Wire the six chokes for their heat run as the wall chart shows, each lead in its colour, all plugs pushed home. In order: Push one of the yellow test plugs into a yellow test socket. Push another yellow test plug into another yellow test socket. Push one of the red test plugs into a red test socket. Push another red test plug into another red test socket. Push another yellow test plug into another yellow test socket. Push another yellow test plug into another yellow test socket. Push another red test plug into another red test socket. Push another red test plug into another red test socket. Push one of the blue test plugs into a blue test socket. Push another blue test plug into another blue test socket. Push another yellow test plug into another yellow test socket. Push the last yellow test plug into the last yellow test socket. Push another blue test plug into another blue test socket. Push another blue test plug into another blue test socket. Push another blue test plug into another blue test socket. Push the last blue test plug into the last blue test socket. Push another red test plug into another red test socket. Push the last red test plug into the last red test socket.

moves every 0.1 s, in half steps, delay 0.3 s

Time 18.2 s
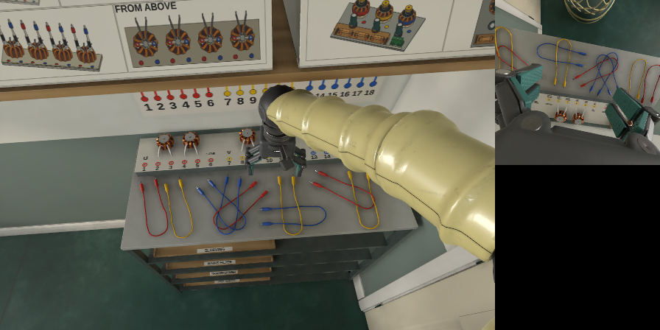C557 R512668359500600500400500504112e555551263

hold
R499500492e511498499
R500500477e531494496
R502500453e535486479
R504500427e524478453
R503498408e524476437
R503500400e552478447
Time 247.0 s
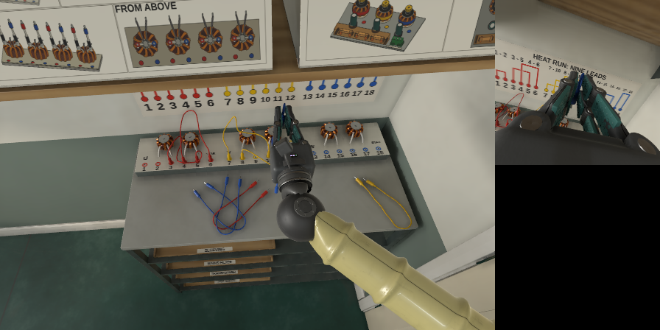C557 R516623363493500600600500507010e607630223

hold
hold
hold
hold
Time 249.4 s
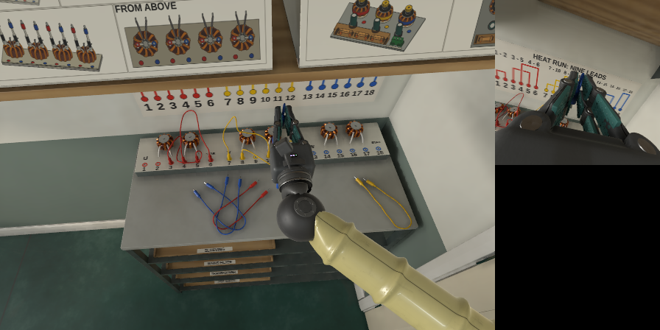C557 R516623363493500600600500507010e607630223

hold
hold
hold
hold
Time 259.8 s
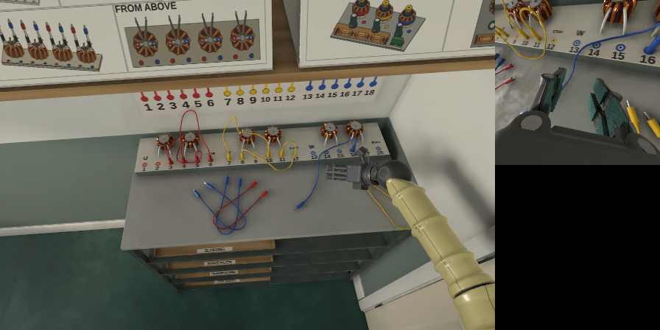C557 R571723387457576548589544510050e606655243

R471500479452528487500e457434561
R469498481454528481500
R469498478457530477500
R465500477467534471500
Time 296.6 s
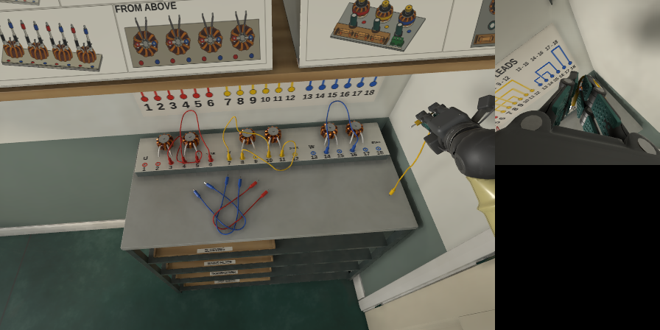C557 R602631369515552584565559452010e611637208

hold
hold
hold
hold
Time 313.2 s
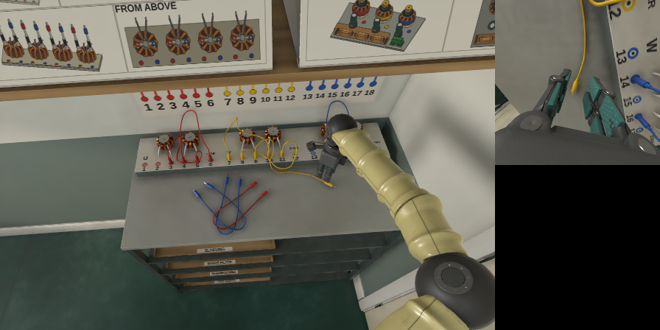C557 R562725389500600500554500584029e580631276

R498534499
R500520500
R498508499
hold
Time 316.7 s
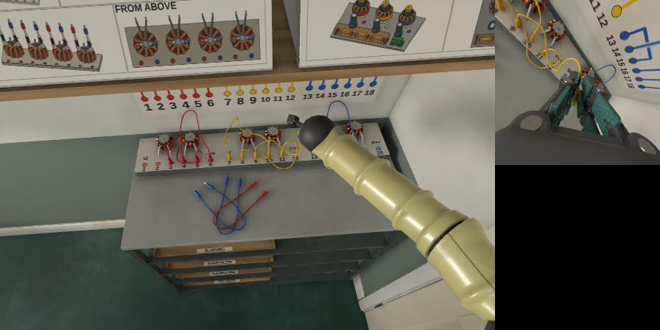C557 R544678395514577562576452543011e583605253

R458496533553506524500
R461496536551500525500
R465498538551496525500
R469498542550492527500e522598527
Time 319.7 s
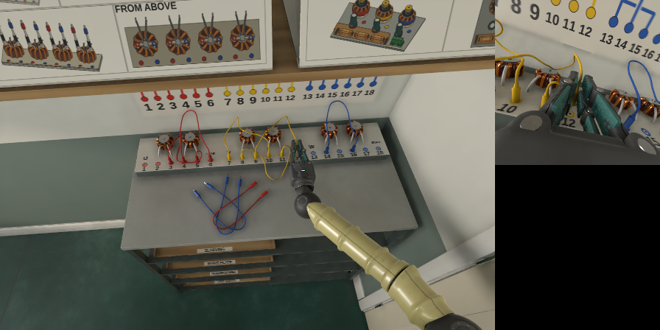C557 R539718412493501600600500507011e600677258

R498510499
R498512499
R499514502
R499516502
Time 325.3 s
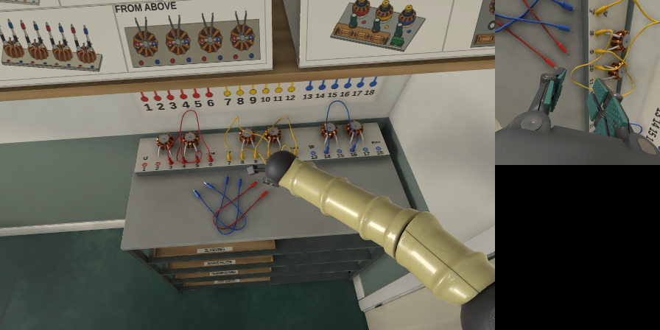C557 R514704379496588548525455585050e578603260

R475494503475454483500
R475494503474454487500
R476492504473452489500
R476492504475452490500
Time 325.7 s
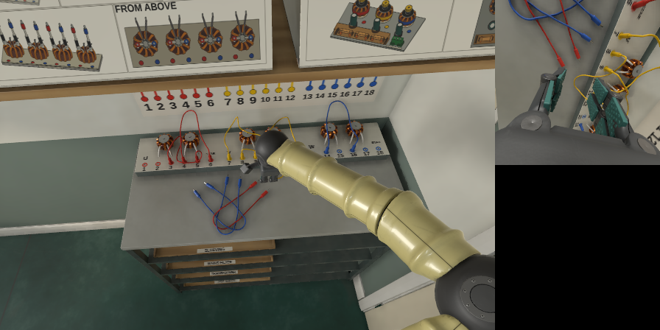C557 R509702379497595532493468595050e572604267

R473492505479450491500
R473492505482450494500
R475494503485448496500
R473494505488448499500
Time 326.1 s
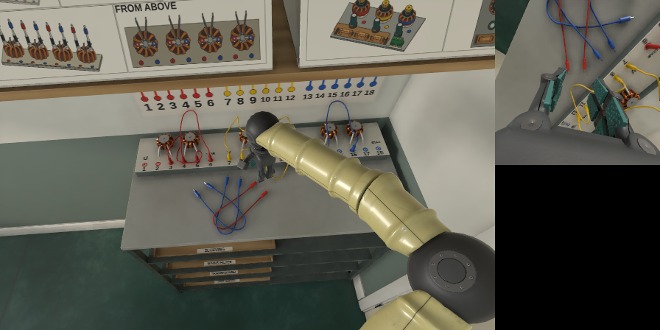C557 R503701380499599510453490588050e567607276

R472494506493446499500e483510522
R472494506497446500500
R471494505500446500500
R472496506500446500500
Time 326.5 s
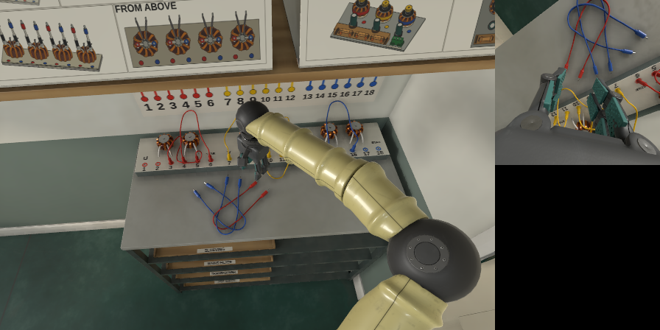C557 R499699380499600501426499567050e563611283

R467500510500446500500
R459506511500448500500
R461528507500462500500
R476562504500482500500
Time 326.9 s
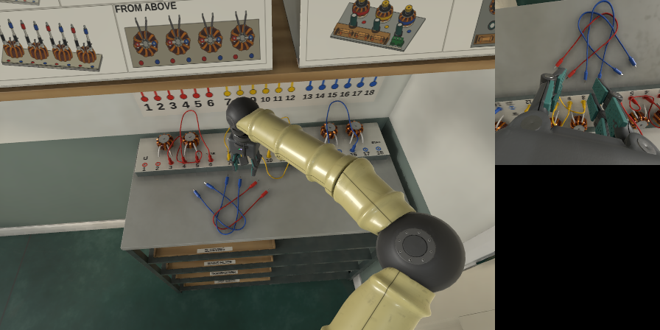C557 R492698382500600499404500527050e560613287

R490586503500494500500
R497594500
R498578499
R500552497
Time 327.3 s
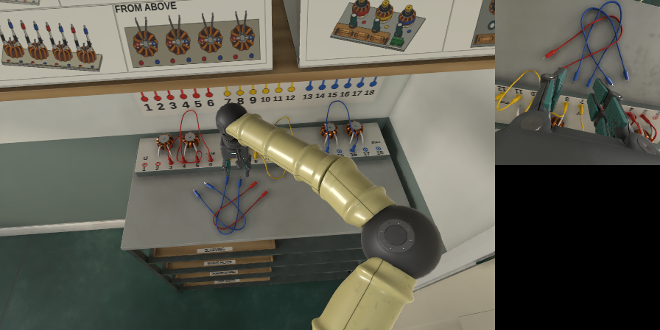C557 R485707383500600499400500504050e557618292

R500524500e498502503
R500508500e499500502
Re501500498
hold
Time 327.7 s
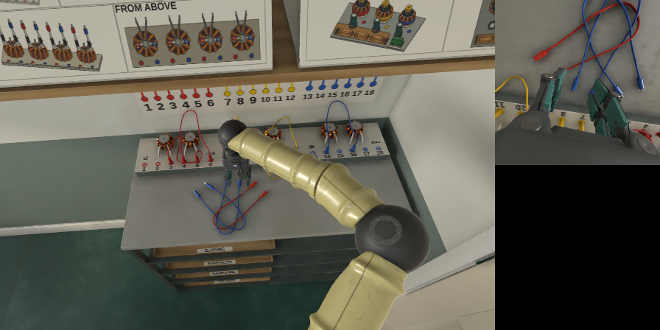C557 R485722383500600499400500504050e557626296

R500500500500500500480
R500512500500504500500
R499532502502508501500
R499550502502510501500
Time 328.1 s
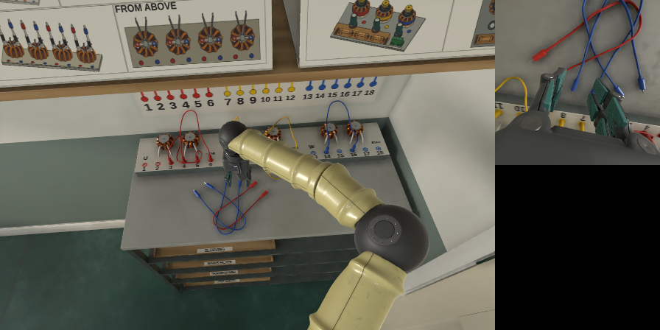C557 R485722383500600499400500504050e557626296

R499560502500508500500
R499552502
R499536502
R500518500
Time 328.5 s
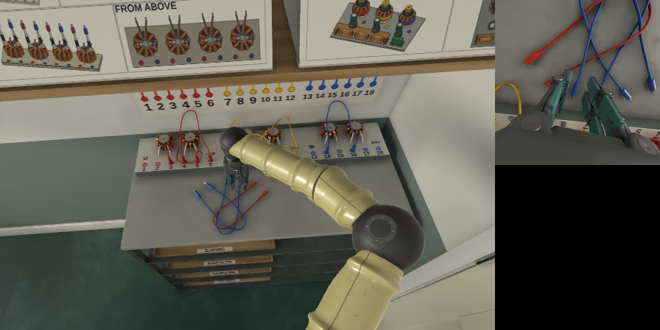C557 R485730384499600500400499510030e557629297

hold
hold
hold
R498508499502502501477
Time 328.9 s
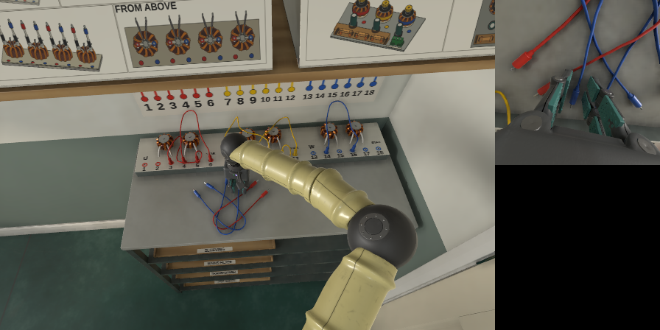C557 R485736384500600500401500511030e556632299

hold
R498510499502500501500
hold
R498504499
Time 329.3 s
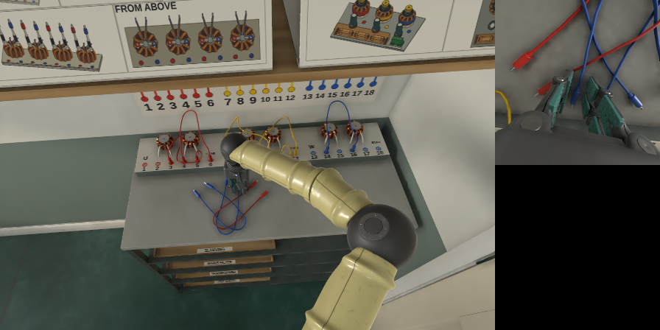C557 R485736384500600500401500511027e556632299

R500488500500500500496
R498464499
R497428495503504502500
R496406486508508503500
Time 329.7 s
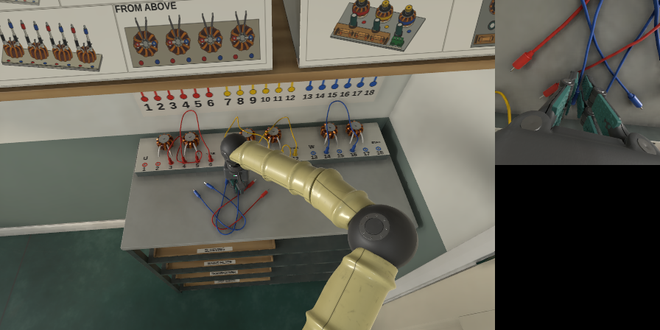C557 R485736384500600500401500511011e556632299

R495400478515518507500
R491406473523526510500e536436439
R491414473527532514500
R491420473529534518500
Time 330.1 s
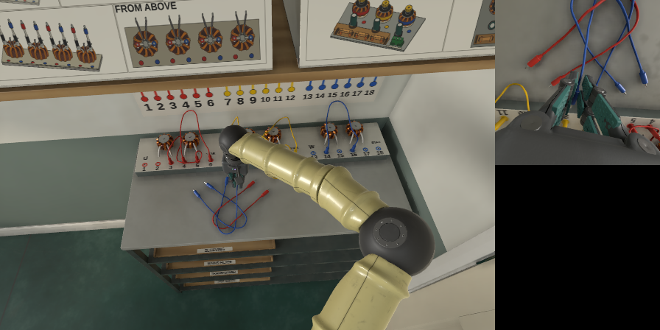C557 R485721382498600505401498516011e558625294

R490424474531536522500
R491424475530534524500
R491422475529532525500
R490420477529532528500
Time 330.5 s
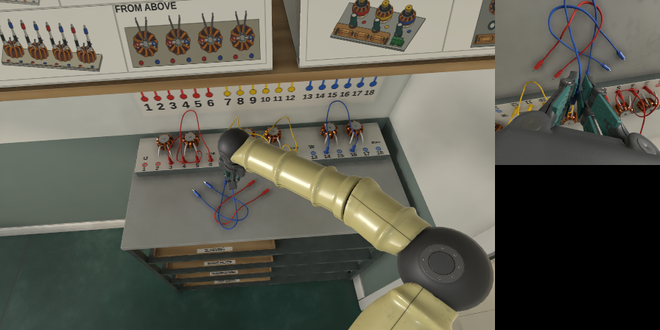C557 R483704377492597524408484534011e567613281

R492420478529530531500
R493418479528526532500
R495418481526524535500
R494418482527524537500
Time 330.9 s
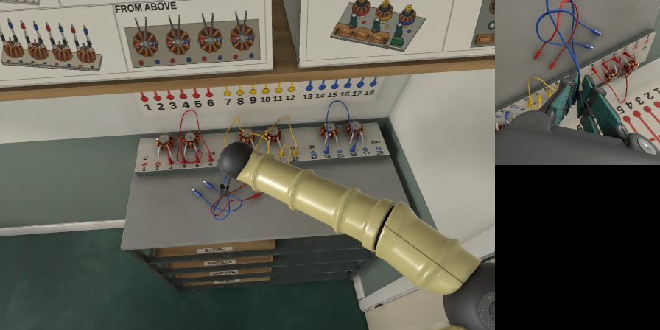C557 R481687372483586547424458550011e575606265

R492416484526522538500e542524449
R493414487526518538500
R496414489526516541500
R497412490525512543500
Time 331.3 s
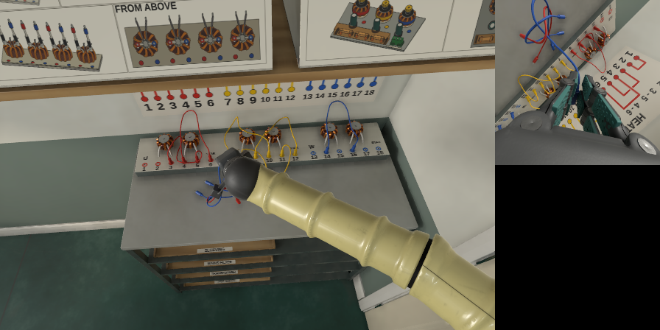C557 R480667367473567570452428550011e584605252

R495410491524508544500
R496410492524506544500e536562483
R497410495524504544500
R500408497524502544500
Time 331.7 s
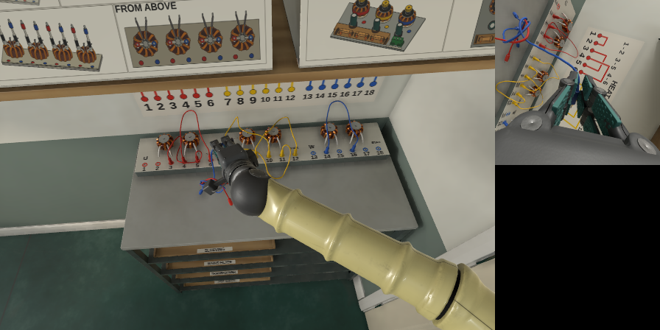C557 R479648364465543583482410540011e592612243

R498404496521498542500
R498402493519496538500
R499406494515496527500
R498416496509496517500e502506501
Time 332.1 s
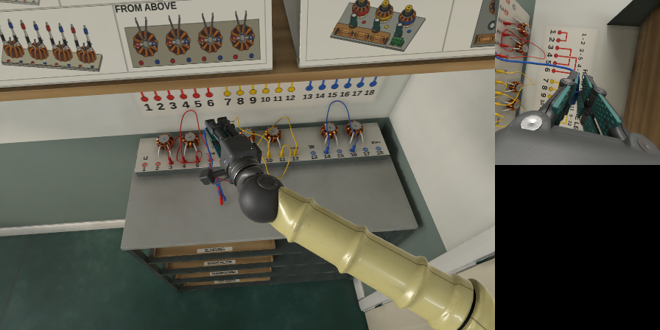C557 R479630363458520589510404526011e599623240

R497440498e497494500
R498466499503500502500e498494499
R498484499502500501500e498496499
hold
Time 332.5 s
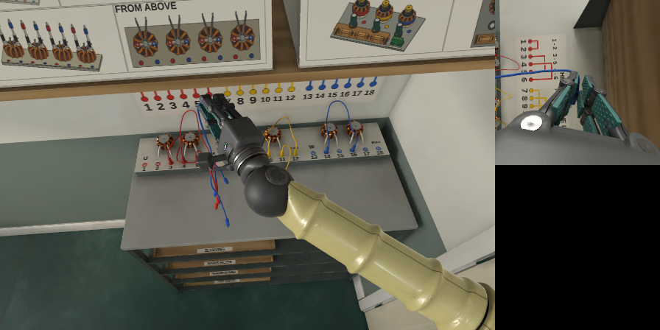C557 R479610361453502588530406518011e600627239

hold
hold
hold
hold
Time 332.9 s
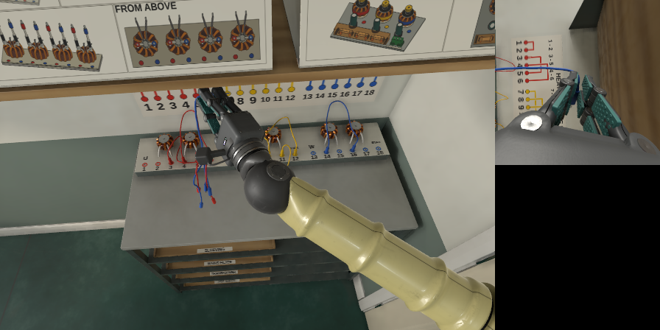C557 R479606361453501588531406517011e600626239

hold
R497500500
hold
hold
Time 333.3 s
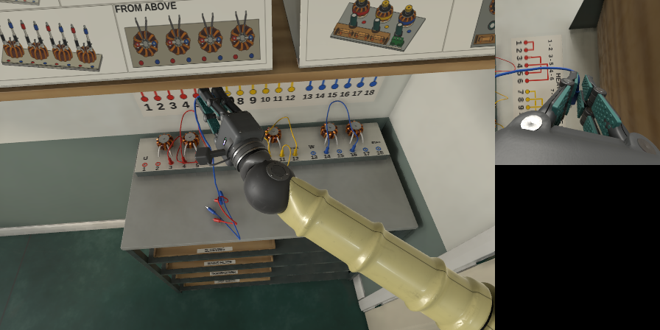C557 R479606361453501588531406517011e600626239

hold
hold
hold
hold
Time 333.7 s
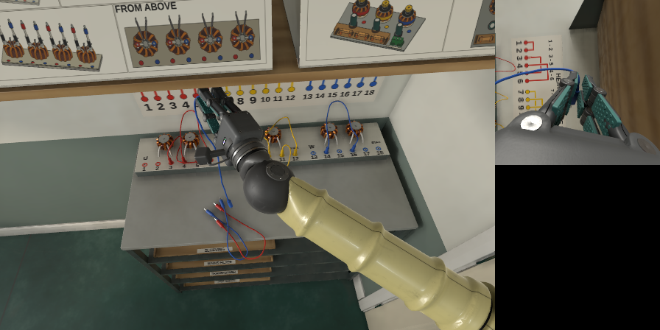C557 R479606361453501588531406517011e600626239

hold
hold
hold
hold
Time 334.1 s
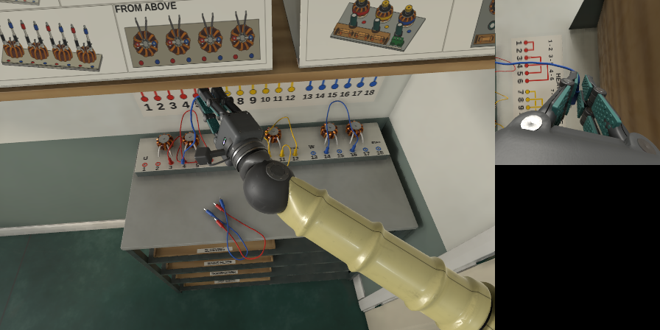C557 R479606361453501588531406517011e600626239

hold
hold
hold
hold
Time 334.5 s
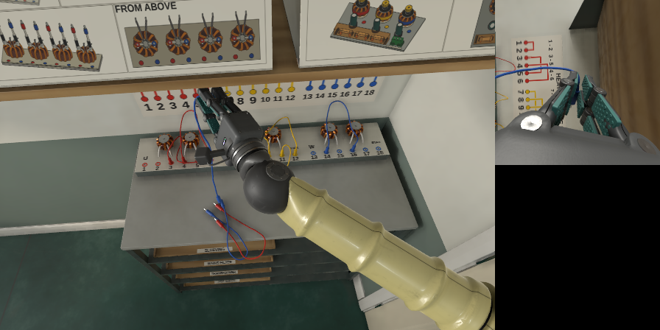C557 R479606361453501588531406517011e600626239

hold
hold
hold
hold
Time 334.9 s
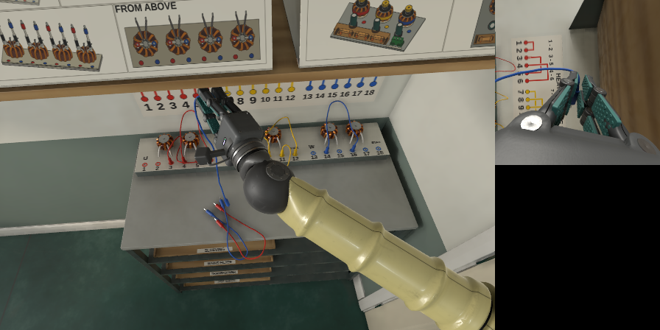C557 R479606361453501588531406517011e600626239

hold
hold
hold
hold
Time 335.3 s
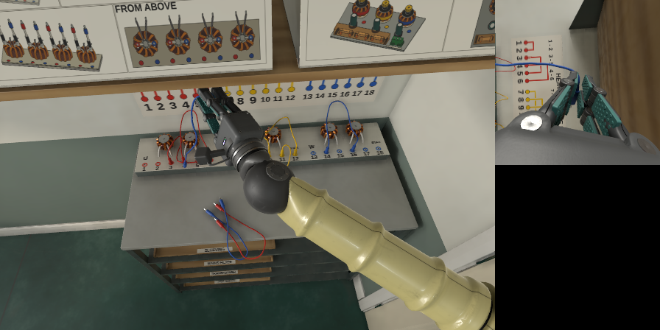C557 R479606361453501588531406517011e600626239

hold
hold
hold
hold
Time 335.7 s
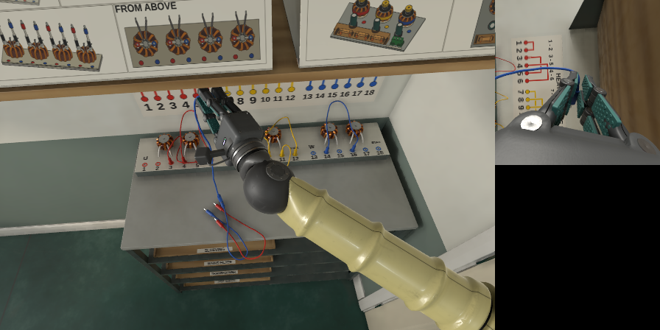C557 R479606361453501588531406517011e600626239

hold
hold
hold
hold
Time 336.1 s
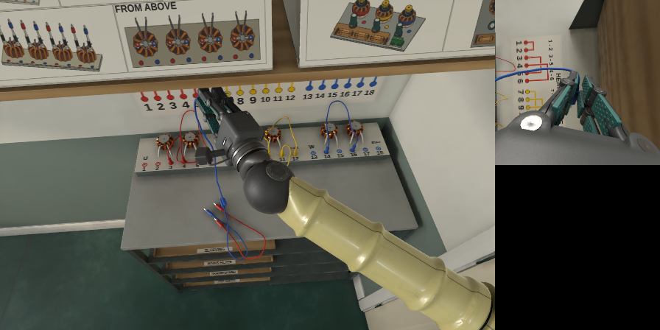C557 R479606361453501588531406517011e600626239

hold
hold
hold
hold
